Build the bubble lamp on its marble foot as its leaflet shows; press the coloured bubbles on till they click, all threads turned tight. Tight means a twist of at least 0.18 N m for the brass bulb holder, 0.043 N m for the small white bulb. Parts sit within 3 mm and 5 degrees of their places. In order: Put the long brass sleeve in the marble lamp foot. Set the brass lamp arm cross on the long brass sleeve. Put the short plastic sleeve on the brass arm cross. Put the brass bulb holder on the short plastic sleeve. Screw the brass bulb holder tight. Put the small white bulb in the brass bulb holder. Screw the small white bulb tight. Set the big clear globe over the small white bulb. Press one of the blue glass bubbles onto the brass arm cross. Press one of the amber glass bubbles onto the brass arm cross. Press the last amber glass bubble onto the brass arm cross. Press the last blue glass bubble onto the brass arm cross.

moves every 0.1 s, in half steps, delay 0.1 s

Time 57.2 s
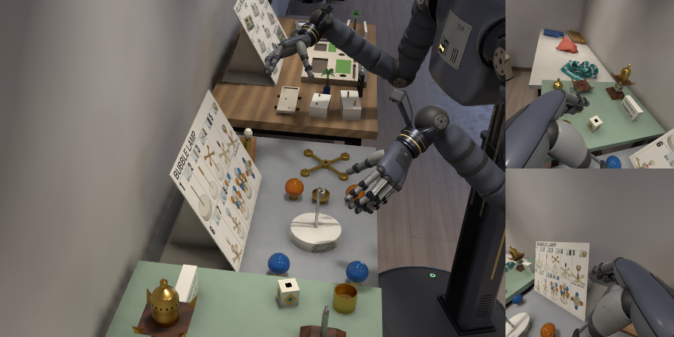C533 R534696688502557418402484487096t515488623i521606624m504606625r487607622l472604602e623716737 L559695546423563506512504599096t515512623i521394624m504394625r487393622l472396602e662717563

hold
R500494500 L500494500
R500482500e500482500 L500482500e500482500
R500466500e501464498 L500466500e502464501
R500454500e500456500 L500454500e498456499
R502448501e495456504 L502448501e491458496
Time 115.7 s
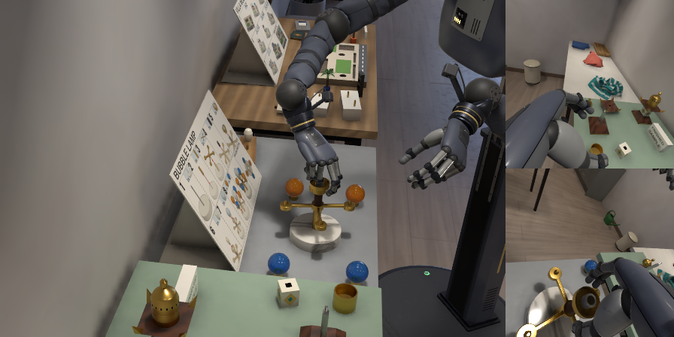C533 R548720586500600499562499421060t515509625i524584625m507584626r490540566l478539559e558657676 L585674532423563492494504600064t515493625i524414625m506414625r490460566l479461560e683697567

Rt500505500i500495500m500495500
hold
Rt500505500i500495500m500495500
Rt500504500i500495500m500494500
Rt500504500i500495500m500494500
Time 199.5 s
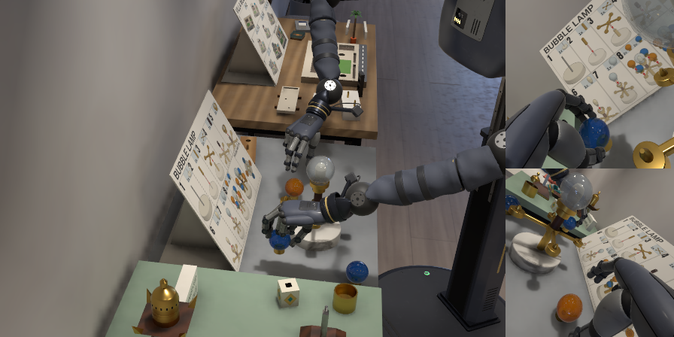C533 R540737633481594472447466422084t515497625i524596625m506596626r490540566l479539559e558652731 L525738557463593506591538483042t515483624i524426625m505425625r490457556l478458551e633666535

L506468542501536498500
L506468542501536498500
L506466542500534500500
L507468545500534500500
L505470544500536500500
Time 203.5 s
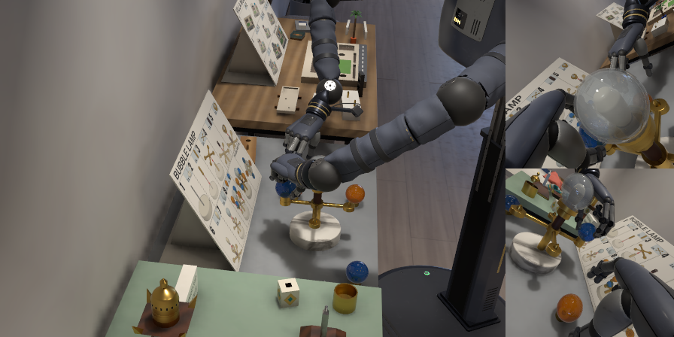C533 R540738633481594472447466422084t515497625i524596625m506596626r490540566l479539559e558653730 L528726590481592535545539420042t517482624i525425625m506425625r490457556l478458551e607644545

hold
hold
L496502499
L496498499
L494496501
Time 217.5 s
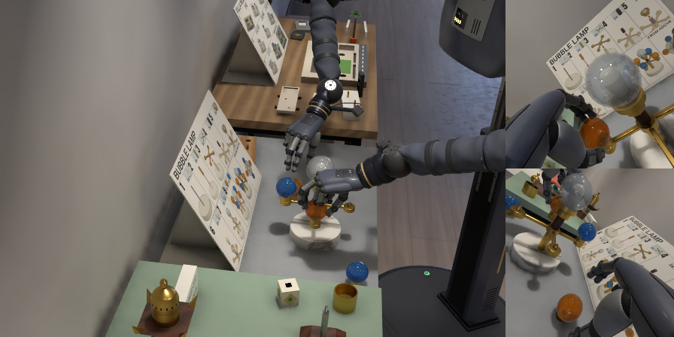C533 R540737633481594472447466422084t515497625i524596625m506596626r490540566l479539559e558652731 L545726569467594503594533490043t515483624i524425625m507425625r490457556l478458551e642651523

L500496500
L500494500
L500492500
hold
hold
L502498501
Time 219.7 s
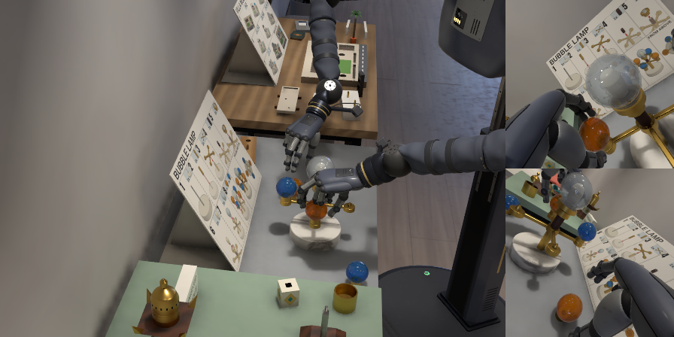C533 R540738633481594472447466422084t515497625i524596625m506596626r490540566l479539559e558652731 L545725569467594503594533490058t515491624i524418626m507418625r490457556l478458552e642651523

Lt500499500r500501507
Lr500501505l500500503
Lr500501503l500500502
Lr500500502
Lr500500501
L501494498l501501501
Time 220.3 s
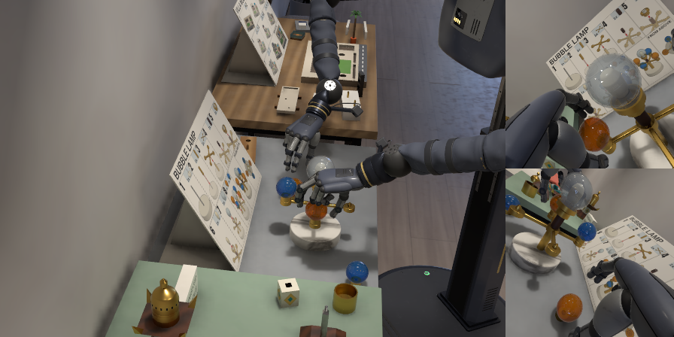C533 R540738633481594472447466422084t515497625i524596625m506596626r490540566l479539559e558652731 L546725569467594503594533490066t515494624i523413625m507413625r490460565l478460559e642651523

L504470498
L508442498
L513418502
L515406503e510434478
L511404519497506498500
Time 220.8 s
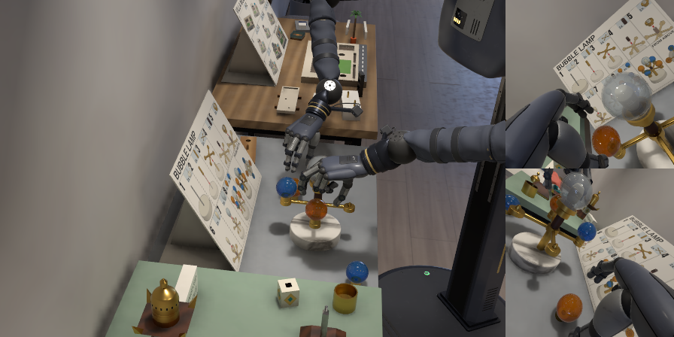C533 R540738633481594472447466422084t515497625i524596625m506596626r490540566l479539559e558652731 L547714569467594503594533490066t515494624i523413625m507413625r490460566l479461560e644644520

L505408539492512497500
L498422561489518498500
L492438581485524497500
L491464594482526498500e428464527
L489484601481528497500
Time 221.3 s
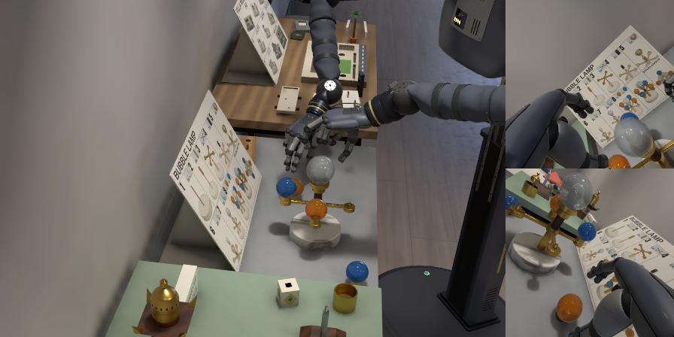C533 R540738633481594472447466422084t515497625i524596625m506596626r490540566l479539559e558652731 L548691581469595499592530475066t515494624i523413625m507413625r490460566l479461560e638629519

L490500603481530497500
L490510603481530497500
L490518603482530498500e415486564
L491524602482530498500
L492540593482528498500
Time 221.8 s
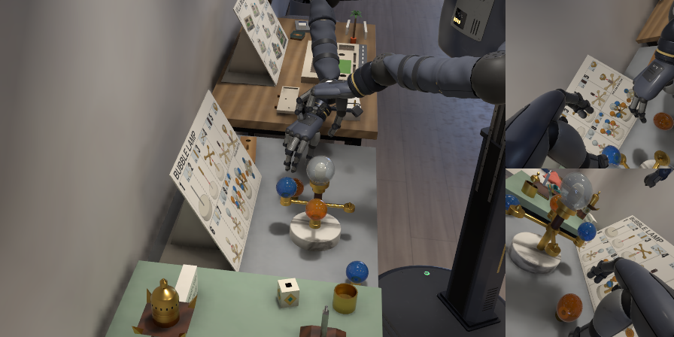C533 R540738633481594472447466422084t515497625i524596625m506596626r490540566l479539559e558652731 L545692609470595490581520446066t515494624i523413625m507413625r490460566l479461560e614623533

L493560584485524497500
L494576568489520498500
L495586552491514499500e467554557
L495596530494510501500e482564546
L496600514497506501500e497570529
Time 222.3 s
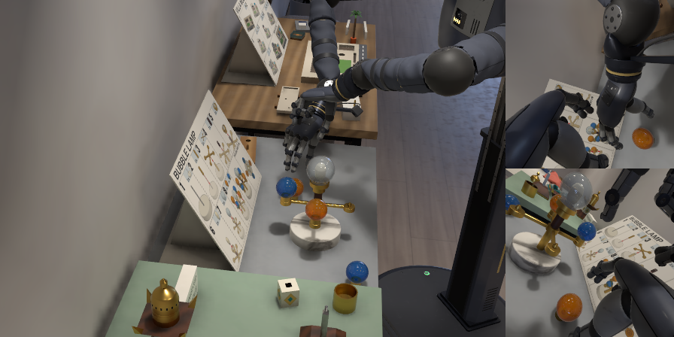C533 R540738633481594472447466422084t515497625i524596625m506596626r490540566l479539559e558652731 L543709630469594484568510428066t515494624i523413625m507413625r490460566l479461560e599631551

L500610500i502494501e506576523
L502622489i503490502e510578525
L503622481i504488503
R501490498501500503500 L501488498498500499500t500498500m500502500e496486499
R498476492 Li506488504m500503500
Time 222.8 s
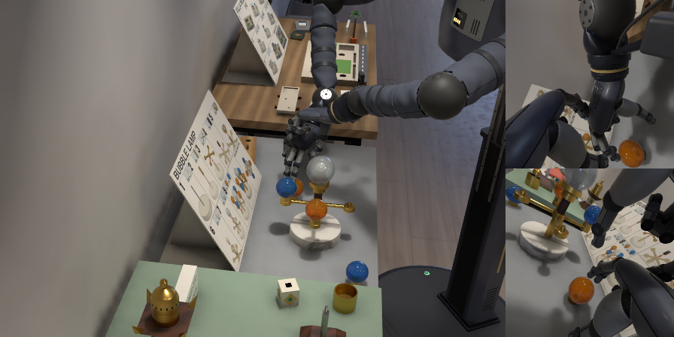C533 R541747637489595472444471423084t515497625i524596625m506596626r490540566l479539559e561657731 L541723635463592490564517425062t515494624i519421622m506412625r490460566l479461560e601647555

Li506495501
L500506500i501503500
R498498499504500505500 Li501506500
L502492497t500502500i500505500m500498500
L502470497
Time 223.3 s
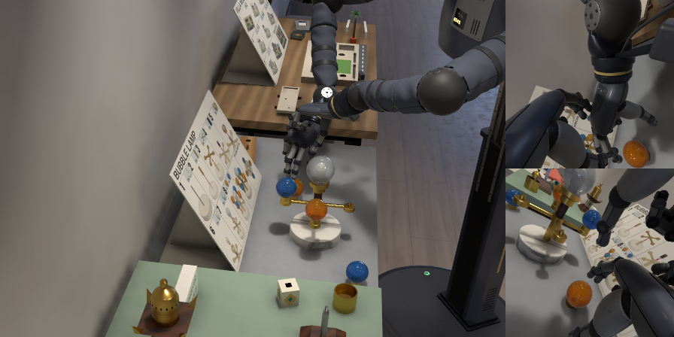C533 R541745636488595471445469423084t515497625i524596625m506596626r490540566l479539559e561657732 L541720635463592489564517425065t515492624i524409625m506415625r490460566l479461560e600643555

L503442495i500504500
L501416491500496500500i500501500
L509416472506490499500e511438464
L521434439508484498500e535456439
L529454416513478499500e556484425
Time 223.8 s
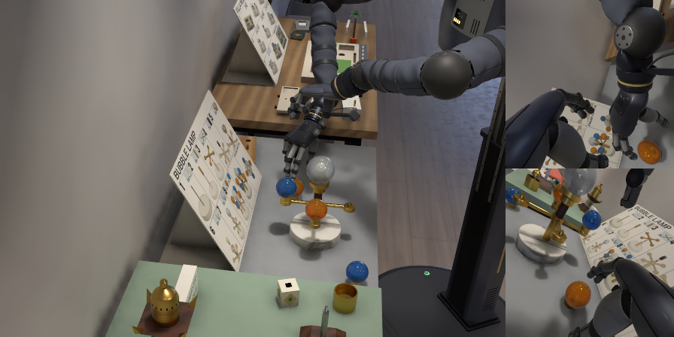C533 R541745636486595472445469422084t515497625i524596625m506596626r490540566l479539559e560656731 L542704632464593489567517427066t515494624i524413625m506413625r490460566l479461560e600631550

L531468405516474498500e570494419
R501500498 L533478402516472498500e578504424
L534490405514472500500e585510429
L534498405514474500500e588510438
L534502405516474498500e594512444
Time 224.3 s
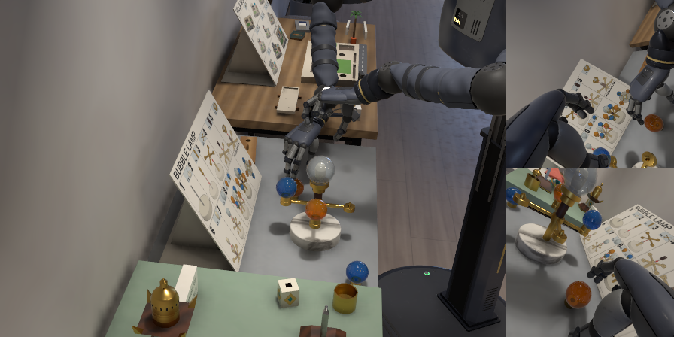C533 R541745636486595472445469422084t515497625i524596625m506596626r490540566l479539559e560656731 L551696607467594493582525448066t515494624i524413625m506413625r490460566l479461560e620630529

L535506403516472498500e593508453
L536508401513472499500
L534514405513474499500
L532522407516474498500
L532532411516474498500
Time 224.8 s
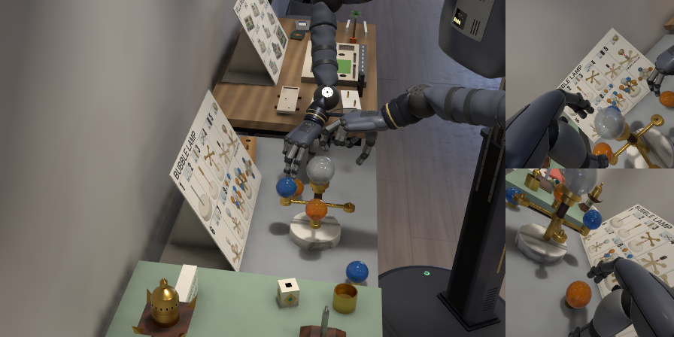C533 R541745636487595472445469422084t515497625i524596625m506596626r490540566l479539559e560656731 L560698581469595499592529475066t515494624i524413625m506413625r490460566l479461560e646632516

L530544414513476499500
L528554418512478500500e558510495
L528564425512480500500
L524574434510482499500
L521582442508484498500
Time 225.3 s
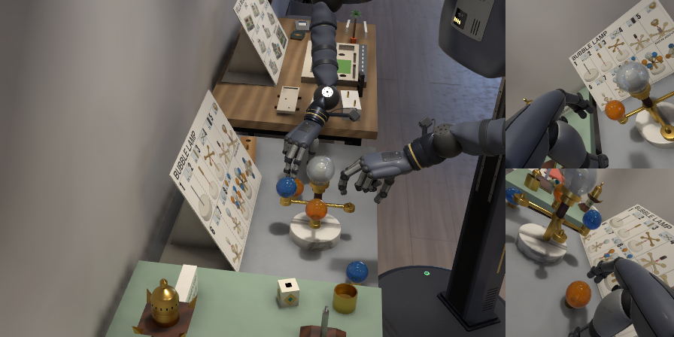C533 R541745636487595472445469422084t515497625i524596625m506596626r490540566l479539559e560656731 L569711558469595505595531500066t515494624i524413625m506413625r490460566l479461560e665636514

L518582450507484500500
L518580454507486500500
L515568462506490499500
L510550473503492499500
L505528484
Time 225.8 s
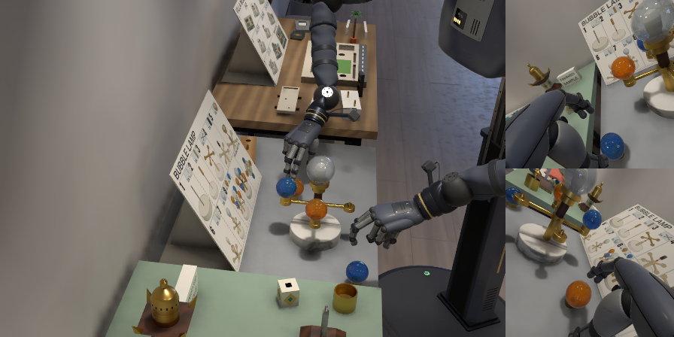C533 R541745636487595472445469422084t515497625i524596625m506596626r490540566l479539559e560656731 L574732544470595508595529514066t515494624i524413625m506413625r490460566l479461560e670646516

L502510494500498500500
hold
hold
hold
R496496488499500504500t500503500i500496500m500496500
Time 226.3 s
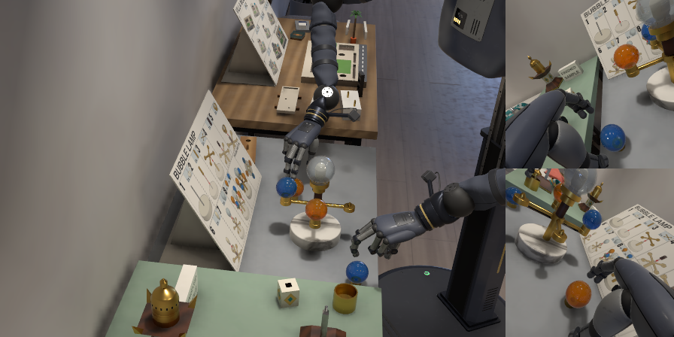C533 R541745636487595472445469422084t515497625i524596625m506596626r490540566l479539559e560656731 L575736542469595507594529517066t515494624i524413625m506413625r490460566l479461560e671649517

R490496475499500509500t500510500i500495500m500490500
R488508471502500508500i500495500m500495500
R489522476501500506500t500503500i500495500m500495500
R492526483t500502500i500495500
R494524491t500503500i500498500
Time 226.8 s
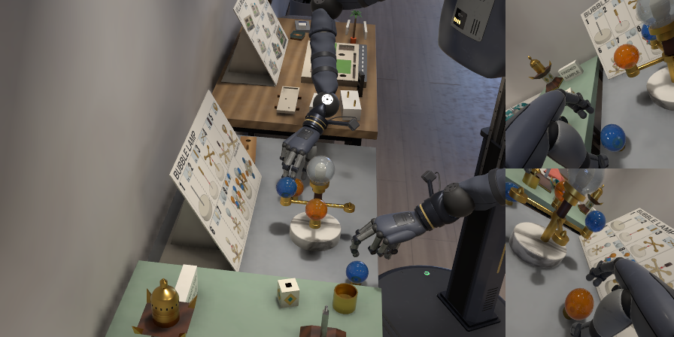C533 R538748630481594472447467422068t515506625i524589625m506588626r490540566l479539559e560659726 L575736542470595507594529517066t515494624i524413625m506413625r490460566l479461560e671649517

R496520495t500501500i500498500
R498514496t500503500i500497500m500497500
Rt500499500i500499500m501500500
R500502500t500499500
Rm500501500
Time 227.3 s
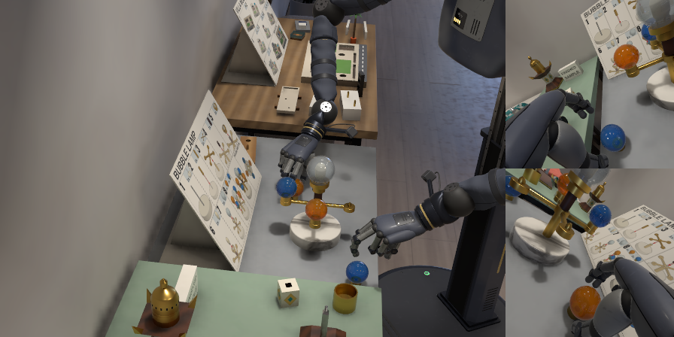C533 R537751629481594472447466422063t515508625i524586625m506586626r490540566l479539559e561663723 L575736542469595507594529517066t515494624i524413625m506413625r490460566l479461560e671649517

hold
Rt500503500i500496500m500496500
Rt500504500i500495500m500495500
Ri500495500m500495500
Rt500504500i500495500m500495500
Ri500495500m500495500
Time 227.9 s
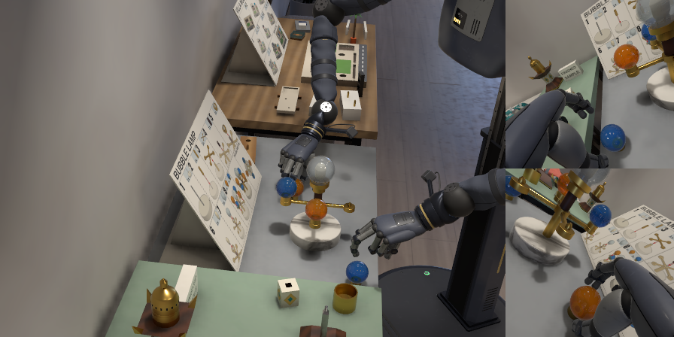C533 R537751629481594472447466422055t515511625i524581625m506581626r490540566l479539559e561663723 L575736542470595507594529517066t515494624i524413625m506413625r490460566l479461560e671649517

Rt500504500i500495500m500494500
Rt500504500i500495500m500494500
Rt500499500i500495500m500499500
Rt500507499i500497500m500496499
Rt501523496i499491498m500490497r500500498l500500498
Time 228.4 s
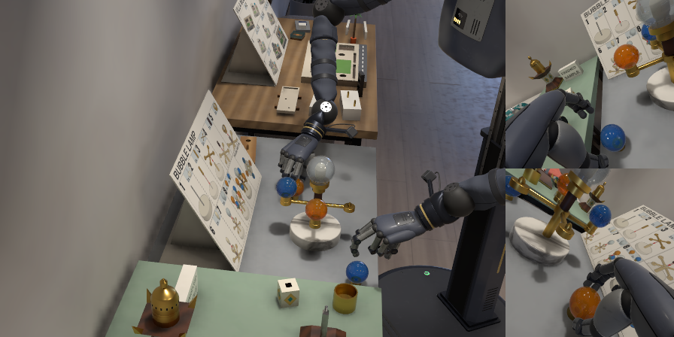C533 R537751629481594472447466422048t515512625i524574626m506576626r490540566l479539559e561663723 L575736542469595507594529517066t515494624i524413625m506413625r490460566l479461560e671649517

Rt503537490i498484496m499483494r500500497
Rt504540488i498481495m499481493r500500497l501500497
Rt504541487i498479494m499478492r500500497
Rr500500497l501500498
Rr500500497l500500498
Rm500479493r500500497l500500498
hold
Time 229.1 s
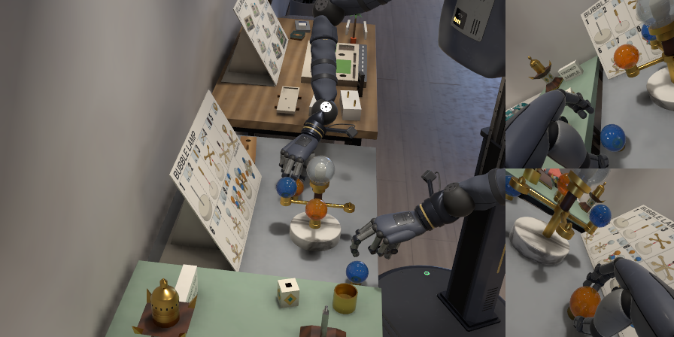C533 R537751629481594472447466422043t515516624i524573625m506574625r490540561l479539555e561663723 L575736542469595507594529517066t515494624i524413625m506413625r490460566l479461560e671649517

Rr500501497l500501498
hold
R500496500e493492496
R501476498r499501499l500501499
R503452492500504500500
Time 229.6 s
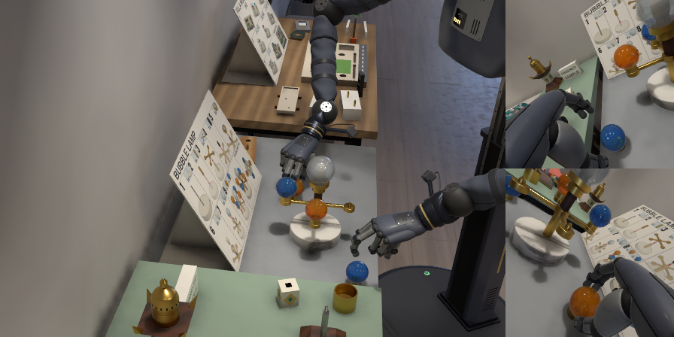C533 R537751629481594472447466422043t515516624i525573625m506574625r491541557l479540552e561662723 L575736542469595507594529517066t515494624i524413625m506413625r490460566l479461560e671649517

R513434480500514500500
R523426465499524502500r500501499l500501499e478470476
R530430455500532500500
R532436451500536500500
R533442450502536501500
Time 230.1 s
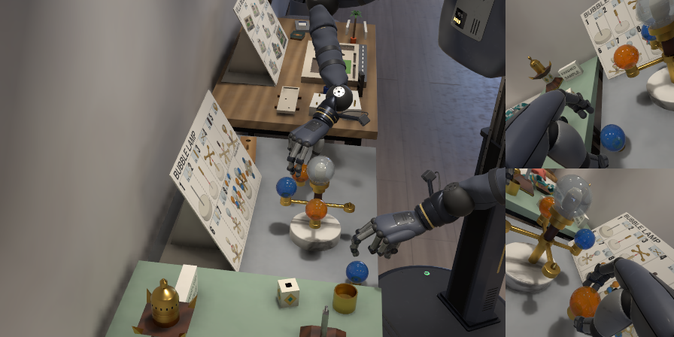C533 R541734622476594475434466433043t515516624i525573625m506574626r490542556l478542551e556655719 L575736542469595507594529517066t515494624i524413625m506413625r490460566l479461560e671648517

R533446453502536501500e496516426
R532448454500536500500e499516421
R528456456500534500500e506520425
R520484470500524500500e511522443
R511508483500512500500
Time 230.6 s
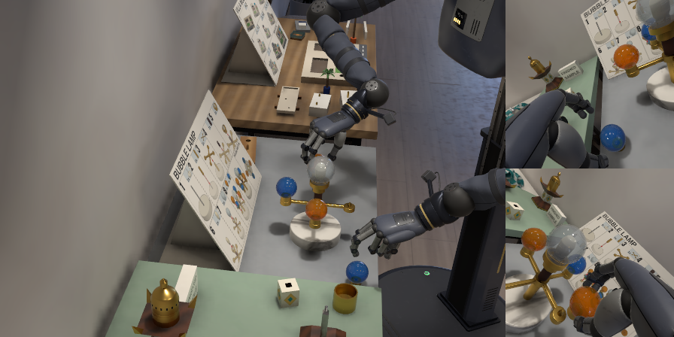C533 R550720610470594485416466458043t515516624i525573625m506574625r490542556l478542551e555660700 L575736542470595507594529517066t515494624i524413625m506413625r490460566l479461560e671649517

R503512495
R500504500500502500500
hold
hold
Rt505541486r500501500
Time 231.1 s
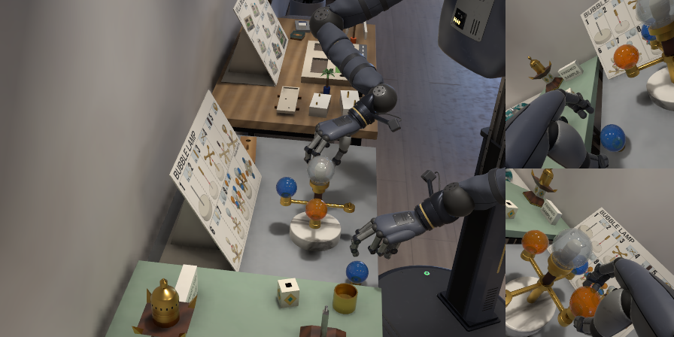C533 R551721608469594487413466463043t515516624i525573625m506574625r490542556l478542551e557663695 L575736542470595507594529517066t515494624i524413625m506413625r490460566l479461560e671649517

R499504497501500503500
R499508497501500506500
R501510498
R500510500
R500510500
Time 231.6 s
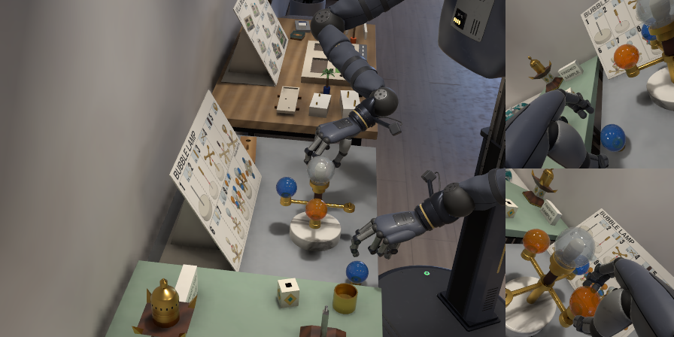C533 R551723607467593487414465463043t516516624i525574625m506574626r490543556l478542551e558664694 L575736542470595507594529517066t515494624i524413625m506413625r490460566l479461560e671649517

R500510500
R500510500
R499512502
R500512500
R500514500
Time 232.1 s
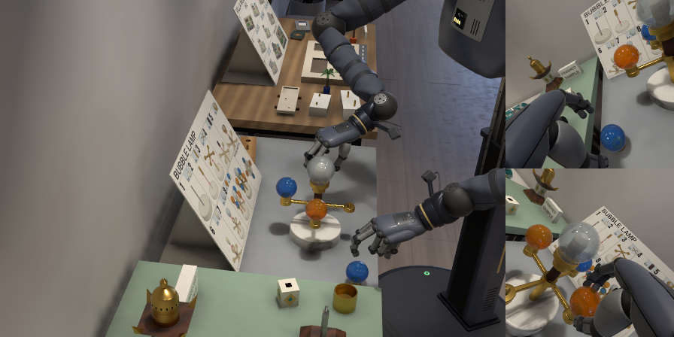C533 R551725607467593487414464463043t516516624i525574625m506574626r490543556l478542551e559665694 L575736542469595507594529517066t515494624i524413625m506413625r490460566l479461560e671649517

R500518500
R500522500 L498502499
R500526500
R497528501
R497530501t504540487i497479495e503504495
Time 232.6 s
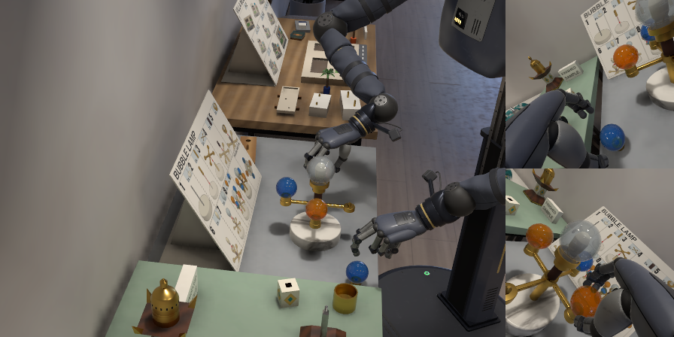C533 R551726607466593487414464463043t515517624i525574625m506575626r490543556l478542551e559666694 L575736542469595507594529517066t515494624i524413625m506413625r490460566l479461560e671649517

R497502498500500500500
R498502499501500498500
R497506498
hold
hold
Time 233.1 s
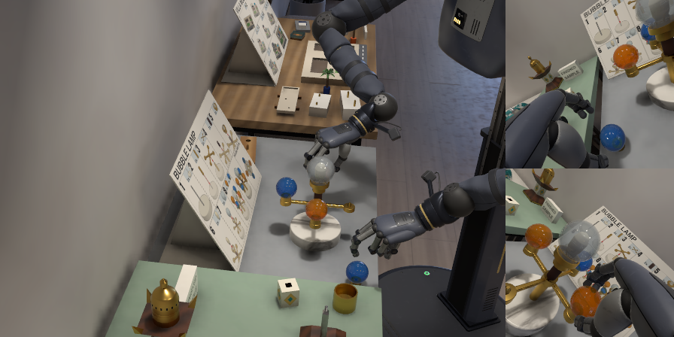C533 R551726607467593487414464464043t515517624i524574625m506575626r490543556l478542551e559665694 L575736542469595507594529517066t515494624i524413625m506413625r490460566l479461560e671649517

hold
R498502499503498499500
R500498500
R498496499
R500492500
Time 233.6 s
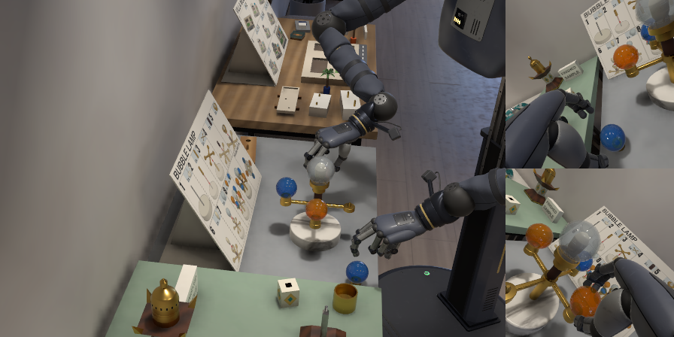C533 R551726607467594487414465463043t515517624i524574625m506575626r490543556l478542551e559665694 L575736542469595507594529517066t515494624i524413625m506413625r490460566l479461560e671649517

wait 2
R502498501
hold
Rt502540487i497480495m499480493
hold
R500500500
hold
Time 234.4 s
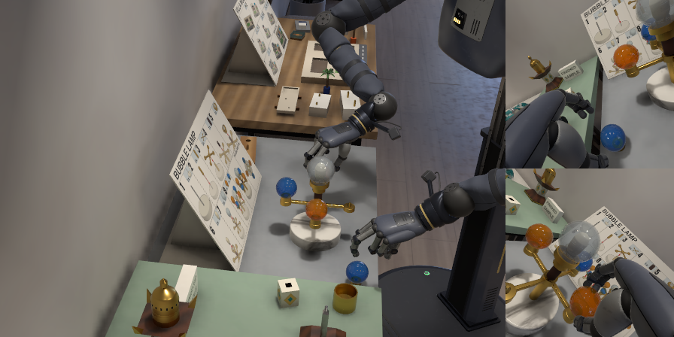C533 R551725607467594487414465462043t515516624i524574625m505574626r490543556l478542551e559665694 L575736542470595507594529517066t515494624i524413625m506413625r490460566l479461560e671649517

hold
hold
Rt502539488i498481495m500481493 L499504502t500499500i500501500m500501500
Rt501520496i499491498m500490497 L493516503502500501500t500496500i499502500m500502500
Rt500499500i500501500m500500501 L487530506t500499500i500501500m500501500
Rt500498500i500502500m500501500 L483542508502500501500
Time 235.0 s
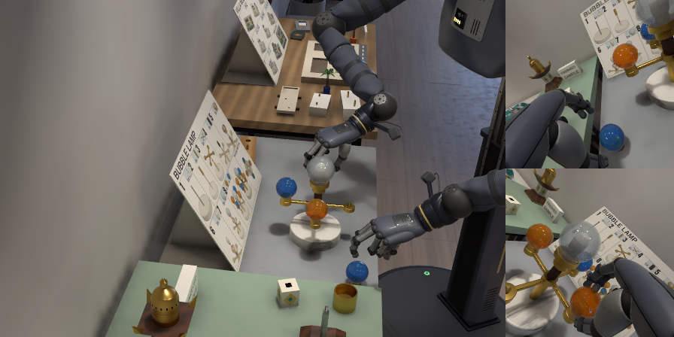C533 R551725607467594487414465463044t515516624i524574625m505574626r490543556l478542551e559665694 L574737542469595508594529517064t515493624i524414625m506414625r490460566l479461560e670650518

Rt500498500i500503500m500503500 L480550509503500502500i500499500
Rt500498499i500503500m500504499 L484544506
Rt500494499i500508500m500508499r500498502l500499502 L488536504
Rt500491500i500510500m501510500r500497504l500499503 L492526502
R502496501t500494501m501507500r500498506l501498506 L493516503
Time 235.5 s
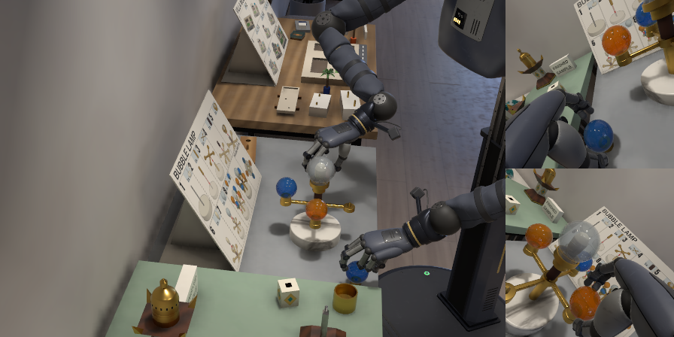C533 R551725607467594487414465463054t515511624i524580626m505580626r490543556l478542551e559665694 L570749544468594510594530517064t515492624i524414625m506414625r490460566l479461560e666661523

R503474502t500498501l500499504 L499508502
R503452507t500501500l500500502
R491440525502494501500r500500502l500500502e476460532
R473438545506486502500t500501500r500500502
R455446561508480503500r500500502
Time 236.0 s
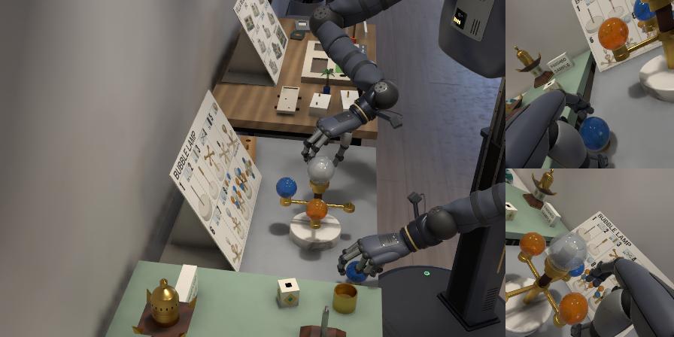C533 R551717610467593487415465461066t515506624i524587626m506587626r490540563l478540557e556660698 L569751544468594510594530517064t515493624i524414625m506414625r490460566l479461560e665663524

R446456572508476503500r500500502l501500501e481430602
R444462575508474503500r500500502e492426607
R442464574509476501500e505430606
R443466573509476501500l500499501e516436599
R442470574508476503500e524436595 L500500500
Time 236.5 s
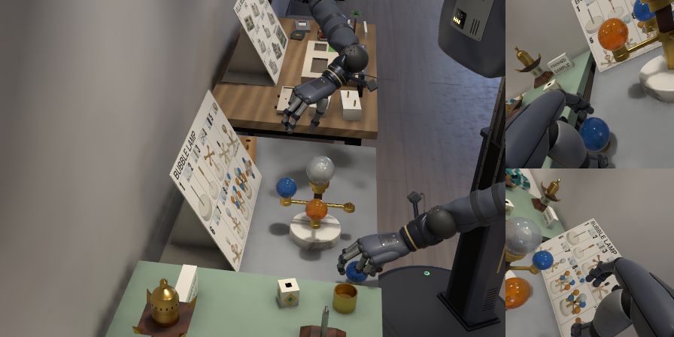C533 R536704629467594488427466441066t515506624i524587626m506587626r490540566l479540559e552642725 L569751544468594509594530517064t515493624i524414625m506414625r490460566l479461560e665663524

R441472576508474503500
R441474576508474503500
R443478573508476503500
R447480566508478503500
R460484550506484502500
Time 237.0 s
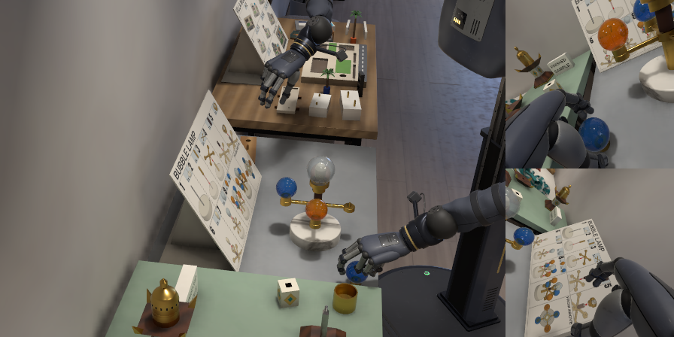C533 R520697649468594487444470422066t515506624i524587626m506587626r490540566l479539559e561627747 L569751545468594509594530517064t515493624i524414625m506414625r490460566l479461560e665663524

R475490531504490501500
R487496516503494499500
R495498504
hold
hold
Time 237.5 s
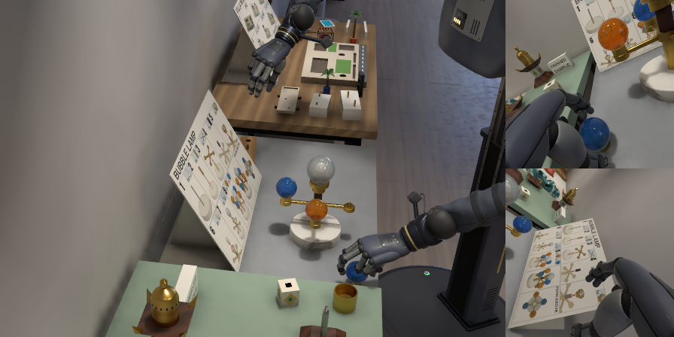C533 R514694657468594488452473417066t515506624i524587626m506587626r490540566l479539559e564621752 L569751544468594509594530517064t515493624i524414625m506414625r490460566l479461560e665663524

Lt500496500i500504500m500504500
Lt500495500i500505500m500505500
Li500505500m500505500
Lt500496500i500505500m500505500
Lt500496500i500505500m500505500
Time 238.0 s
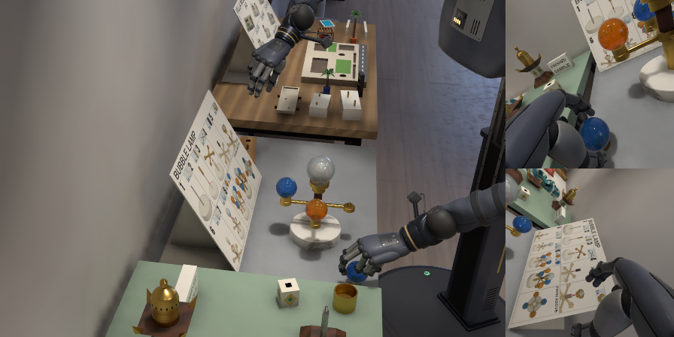C533 R514694657468594488452473417066t515506624i524587626m506587626r490540566l479539559e564621752 L569751544468594509594530517054t515488624i524419625m506419625r490460566l479461560e665663524

Lt500496500i500505500m500505500
Lt500496500i500505500m500505500
Lt500501500i500505500m500500499
Lt500492499i500503499m500504499
Lt501476495i499509498m500510497r500500497l500499498
Lt503462489i498516496m500517495l501500497
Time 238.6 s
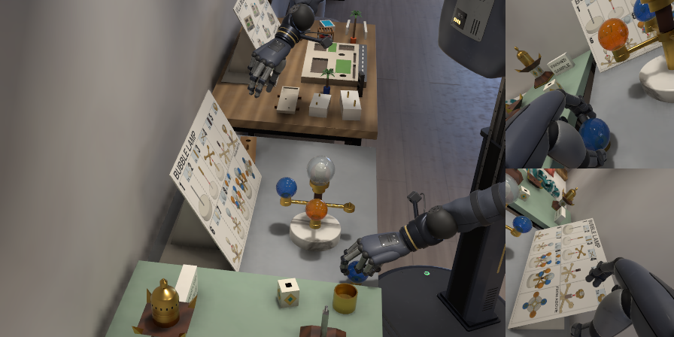C533 R514694657468594488452473417066t515506624i524587626m506587626r490540566l479539559e564621752 L569751544468594509594530517047t515487625i524425625m506424625r490460566l479461560e665663524

Lt504460488i498519496m499519494r500500497l501500497
Lt504460487i498521495m499521493r500500497l501500497
Lr500500497
Lr500500497l500500498
Lr500500497l500500498
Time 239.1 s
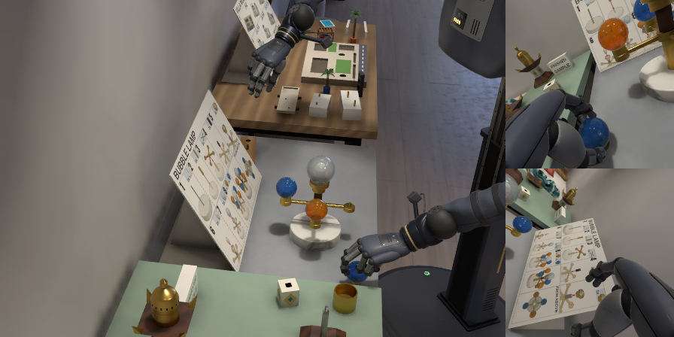C533 R514694657468594488452473417066t515506624i524587626m506587626r490540566l479539559e564621752 L569751544468594509594530517043t515483624i524426625m505425625r490460561l479461555e665663524

hold
Lr500499498l500499498
hold
L500496500
L499478502t505460487r499499499l500499499
L498456506499498502500e496464481
Re498494499 L499440528499488502500e494474487
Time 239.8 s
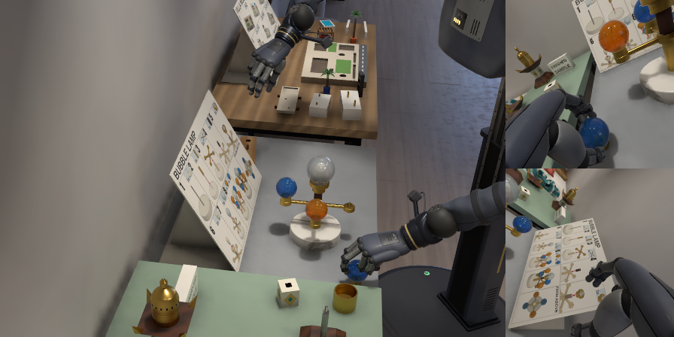C533 R514694657468594488452473417066t515506624i524587626m506587626r490540566l479539559e564621752 L569750545468594509594530517043t515483624i525426625m505425625r491459558l479460552e665661523

L500432550500478500500r500499499l500499499e489472488
L501436568501470498500e477486495
L500442574500466500500e470510506
L501450579500466500500e462528518
L499452578500466500500
